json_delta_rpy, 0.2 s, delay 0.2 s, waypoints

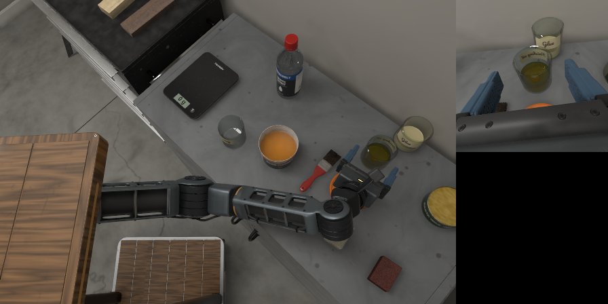R 454 -798 114, 71 -56 -43, -62 -79 1, 94. Camera 178 -544 932, 36 13 -92, 1 -99 -14

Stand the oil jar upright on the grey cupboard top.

{"arm": {"position": {"x": -17.7, "y": 12.0, "z": 30.0}, "rotation": {"roll": -0.3, "pitch": 0.0, "yaw": 0.4}}}
